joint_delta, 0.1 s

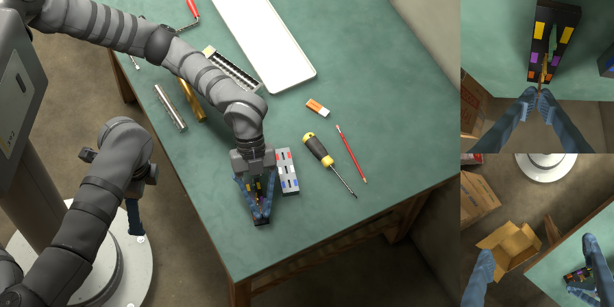R joints 113 38 -96 122 -104 106 -135, 400 -115 226, 0 0 -100, -7 100 0, 124. L joints 49 17 -45 84 -144 86 131, 639 -21 47, 26 -59 -77, 92 39 2, 2. Camera 706 -651 1570, -10 45 -89, 98 19 -1

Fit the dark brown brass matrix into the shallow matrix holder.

L495499500496499494498499
